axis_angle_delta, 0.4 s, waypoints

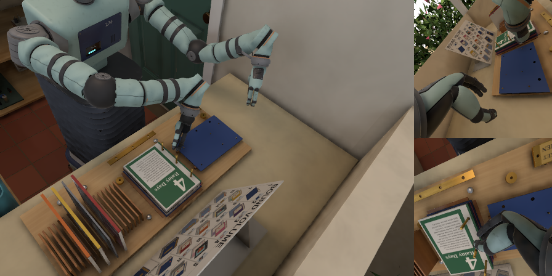R 558 -112 90, 26 -90 -34, -7 33 -94, 9, tips 12 29 104, 16 49 105, 3 51 105. L 660 177 167, 0 0 -100, -53 85 0, 39, tips 12 -14 104, 18 -65 105, 4 -65 106. Base. Camera 910 -554 858, -29 55 -78, 81 58 10

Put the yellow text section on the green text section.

right position: -0.4 -4.9 8.4; rotation: 0.99 -0.16 -0.05 24.2; gripper: 0.8; thumb: 0.0 0.0 0.1; index: 0.1 0.0 0.0; middle: 0.1 -0.1 0.0
left position: -0.1 -0.1 0.0; rotation: 0.97 -0.24 -0.10 0.1; thumb: 0.0 0.0 0.0; index: 0.0 0.0 0.0; middle: 0.0 0.0 0.0
base: 0.0 0.0 0.0
